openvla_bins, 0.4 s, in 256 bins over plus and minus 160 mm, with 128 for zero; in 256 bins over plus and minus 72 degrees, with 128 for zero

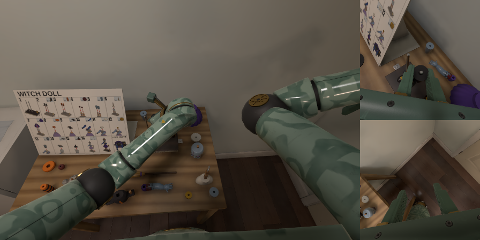R 458 -15 398, 16 35 92, 89 35 -29, 52. L -101 -9 639, -51 5 86, 68 -59 44, 23. Base. Head -3 52. Camera 679, 0 -61 -79

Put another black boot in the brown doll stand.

128 128 128 128 128 128 121 128 158 167 128 128 128 0 128 128 128 128 128
